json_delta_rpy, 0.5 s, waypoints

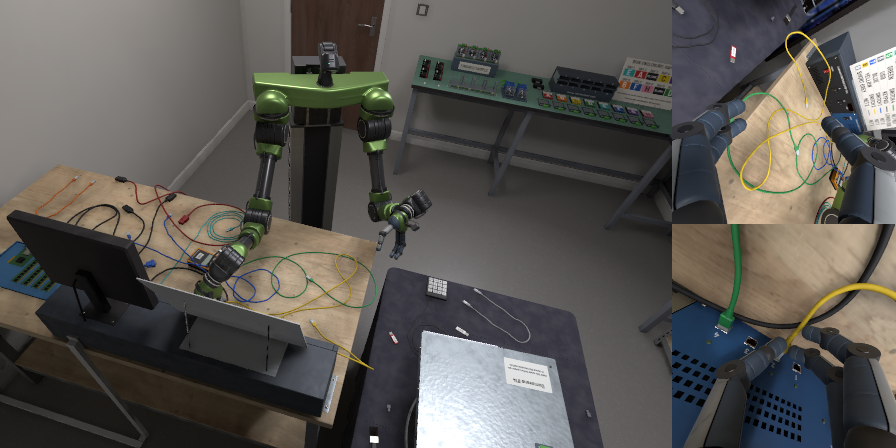R 714 -507 898, 22 -11 -97, -22 96 -16, 8, tips 0 -6 146, 12 28 146, -12 11 146. L 643 137 1055, 62 -47 -63, 11 -74 66, 84, tips 0 51 145, 12 -50 147, -12 -50 147. Base. Camera 1496 -327 2107, -68 21 -70, 21 97 8

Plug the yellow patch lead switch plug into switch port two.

{"right": {"position": {"x": 7.0, "y": -1.1, "z": -6.5}, "rotation": {"roll": 0.2, "pitch": 0.1, "yaw": 0.1}, "grip": 0.00, "thumb": {"thumb_x": 0.0, "thumb_y": 10.7, "thumb_z": -4.2}, "index": {"index_x": 0.0, "index_y": -0.1, "index_z": -0.1}, "middle": {"middle_x": 0.0, "middle_y": -21.3, "middle_z": -11.2}}, "left": {"position": {"x": 1.3, "y": -0.4, "z": -0.6}, "rotation": {"roll": 0.0, "pitch": 0.1, "yaw": 0.0}, "grip": 0.67, "thumb": {"thumb_x": 0.0, "thumb_y": 0.2, "thumb_z": 0.0}, "index": {"index_x": 0.0, "index_y": -0.3, "index_z": 0.0}, "middle": {"middle_x": 0.0, "middle_y": -0.3, "middle_z": 0.0}}, "base": {"forward": 0.1, "left": -0.1, "turn_left": 0.0}}
